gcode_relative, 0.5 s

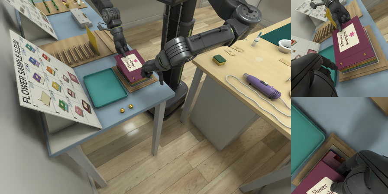R 453 99 881, 22 92 -31, -11 -29 -95, 2, tips 13 33 105, 20 47 106, 5 48 105, -8 34 56, -18 33 50. L 485 322 902, 0 0 -100, -22 97 0, 61, tips 12 10 103, 13 -89 104, 5 -37 63, -8 -34 56, -18 -33 50. Base. Camera 845 656 1368, -45 -46 -77, -72 69 1

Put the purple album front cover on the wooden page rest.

T1 G91 G1 X0.3 Y0.4 Z-1.9 A0.3 B-0.2 C0.0 S0.0
T1 M100 (thumb) 5.2 33.9 -22.0
T1 M100 (index) -3.7 -16.4 -8.5
T1 M100 (middle) -0.9 -14.6 -9.6
T1 M100 (ring) 0.0 0.0 -2.7
T1 M100 (little) 0.6 -0.2 -1.3
